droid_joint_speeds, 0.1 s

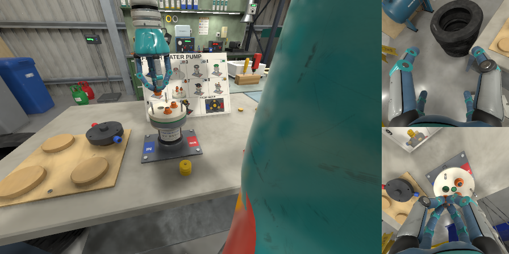R joints 77 80 -80 120 -87 77 87, 390 -326 215, 0 -1 -100, -85 52 -1, 10, tips 0 -10 123, 11 0 123, 0 13 123, -12 0 122. L joints 80 87 -82 140 -136 68 25, 450 313 284, 71 5 -71, 37 -88 30, 122, tips 0 68 123, 68 0 123, 0 -67 124, -68 0 123. Torso joints 532. Base. Head -58 35. Camera 123 -75 324, 43 -70 -57, -85 -53 0

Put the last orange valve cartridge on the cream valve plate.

[-0.08, -0.03, -0.03, -0.04, -0.08, -0.07, -0.02, 1.00, 0.000, 0.000, 0.000, 0.000, 0.000, 0.000, 0.000, 0.000, 0.000, 0.000, 0.000, 0.000, 0.00, 0.00, 0.00, 0.00, 0.00, 0.00, 0.00, 0.03, 0.000, 0.000, 0.000, 0.000, 0.000, 0.000, 0.000, 0.000, 0.000, 0.000, 0.000, 0.000, 0.000, 0.000, 0.000, 0.00, 0.00, 0.00]
